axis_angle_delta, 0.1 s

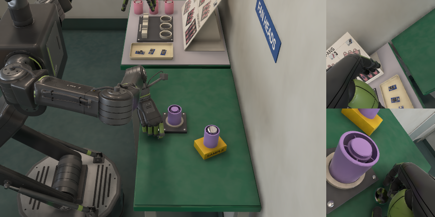R 436 -154 -4, -1 0 -100, 44 -90 0, 28, tips 16 17 106, 16 76 107, 6 44 74, -10 40 66, -21 39 59. L 382 269 272, 0 0 -100, -100 0 0, 96, tips 15 12 123, 21 -106 124, 4 -106 125, -13 -107 122, -28 -104 102. Camera 446 -1043 952, 2 73 -69, 100 -3 0

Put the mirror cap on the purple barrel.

right position: 0.0 0.0 -0.1; rotation: 0.47 0.72 0.51 0.2; gripper: 2.4; thumb: 0.1 0.5 0.0; index: 0.1 -0.4 0.1; middle: 0.0 0.0 0.0; ring: 0.0 0.0 0.0; little: 0.0 0.0 0.0
left position: 0.0 0.0 0.0
